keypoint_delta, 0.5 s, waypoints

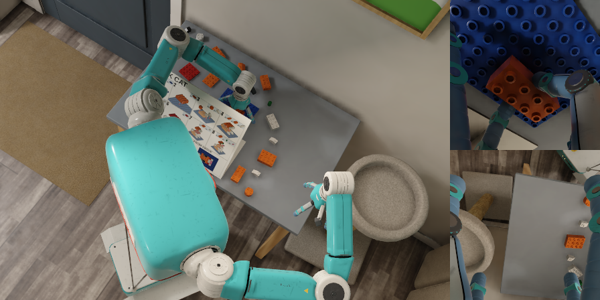R 450 1421 425, 0 100 0, -40 0 92, 126, tips 0 -73 123, 72 0 123, 0 72 123, -72 0 123. L 237 1700 895, 0 100 -1, 58 1 81, 25, tips 0 18 122, 81 0 120, 0 -20 122, -84 0 118. Base. Camera 1732, 10 92 39, 99 -11 0

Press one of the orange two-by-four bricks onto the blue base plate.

R500500500t500500500i500500500m500500500r500500500 L500508500492499488509499512t500473481i505500497m500539469r500500500 B500500500
